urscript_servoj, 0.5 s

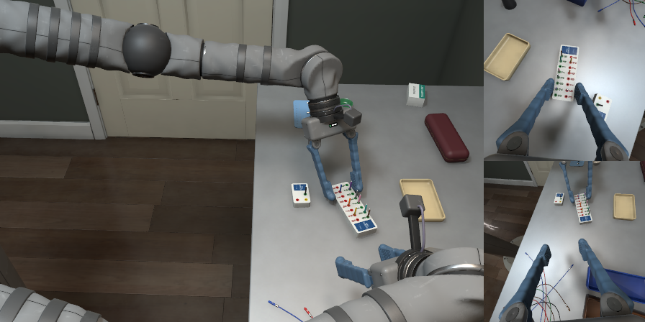R joints 63 25 -43 46 -125 112 -120, 673 -185 111, -6 67 -74, 100 9 0, 62. L joints 65 5 -48 30 -127 84 -101, 734 42 28, 12 -56 -82, -99 -9 -8, 44. Camera 387 -575 779, 15 70 -70, 98 -22 -1
servoj([1.1071, 0.4424, -0.7551, 0.8109, -2.1894, 1.9484, -2.0884]) # right
rq_move(128) # right
servoj([1.1380, 0.0953, -0.8374, 0.5167, -2.2246, 1.4598, -1.7601]) # left
rq_move(164) # left

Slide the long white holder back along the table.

servoj([1.1458, 0.0976, -0.8382, 0.4797, -2.2124, 1.4595, -1.7967]) # left
rq_move(127) # left
